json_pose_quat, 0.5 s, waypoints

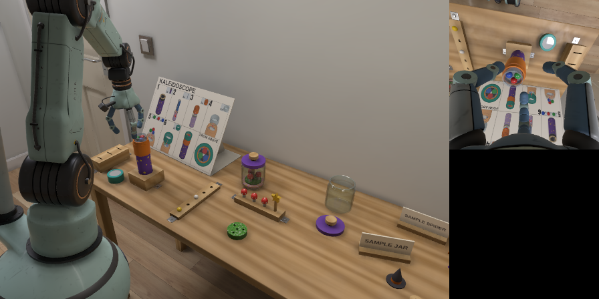R 326 221 217, 0 0 -100, 38 93 0, 72, tips 0 -45 146, 38 22 147, -38 22 147. Base. Camera -307 -690 745, 68 54 -50, 61 -79 -2
{"arm": {"position": [0.326, 0.221, 0.217], "rotation": [0.000, 0.192, 0.981, -0.002], "gripper": 0.072, "thumb": [0.000, -0.045, 0.146], "index": [0.038, 0.022, 0.147], "middle": [-0.038, 0.022, 0.147]}, "base": [0.000, 0.000, 0.000]}

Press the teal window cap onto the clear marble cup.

{"arm": {"position": [0.284, 0.300, 0.090], "rotation": [-0.002, 0.123, 0.992, 0.000], "gripper": 0.076, "thumb": [0.000, -0.046, 0.146], "index": [0.040, 0.023, 0.147], "middle": [-0.040, 0.023, 0.147]}}
